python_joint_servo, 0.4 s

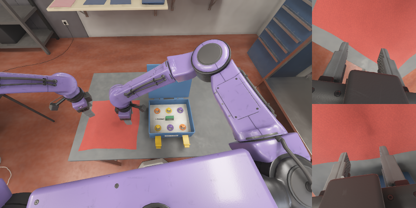R joints 103 -3 59 90 -56 -69 23, 404 84 68, 0 1 -100, 99 -15 0, 52. L joints 140 31 13 113 -41 -48 -24, 458 273 117, -1 0 -100, -95 -30 1, 52. Torso joints 837. Base. Head -10 60. Camera 116 -11 676, 49 -9 -87, -17 -98 0
right.servo_j([1.795, -0.050, 1.031, 1.579, -0.978, -1.206, 0.407])
right.gripper.move(0.052)
left.servo_j([2.439, 0.543, 0.234, 1.975, -0.712, -0.842, -0.423])
left.gripper.move(0.052)
torso.move(0.837)
base.move(0.000, 0.000, 0.000)
head.move(-0.174, 1.047)

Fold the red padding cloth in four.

right.servo_j([1.791, -0.060, 1.029, 1.566, -0.969, -1.214, 0.405])
left.servo_j([2.358, 0.671, 0.222, 1.993, -0.926, -0.815, -0.718])
